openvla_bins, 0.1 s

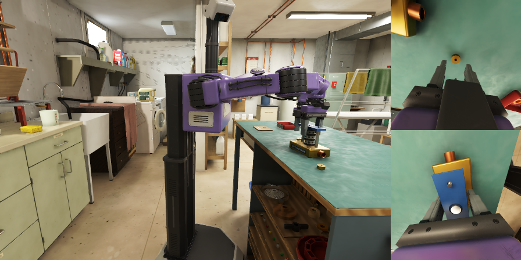R 527 11 910, 0 98 22, -99 3 -12, 58. L 587 0 1110, 0 98 22, -21 -21 95, 46. Base. Camera 307, 0 -98 -22

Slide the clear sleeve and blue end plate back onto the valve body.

128 125 127 128 128 128 195 128 136 130 128 128 128 124 128 128 128
